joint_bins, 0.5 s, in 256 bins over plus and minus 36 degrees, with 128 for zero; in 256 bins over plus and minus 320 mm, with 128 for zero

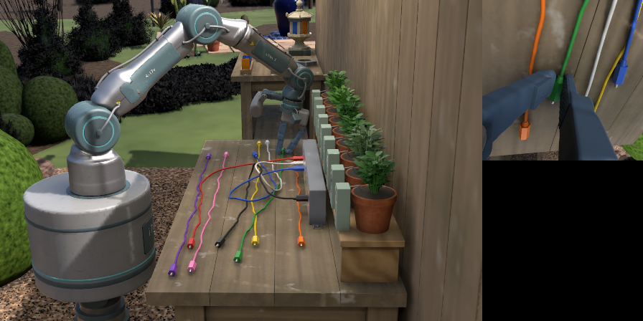R joints -27 47 78 8 66 -60, 560 309 12, -22 2 -98, -97 11 22, 12. Torso joints 106. Base. Camera 425 -1588 610, 0 95 -31, 100 -1 -3

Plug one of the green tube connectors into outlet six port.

127 106 146 131 130 145 0 128 128 128 128
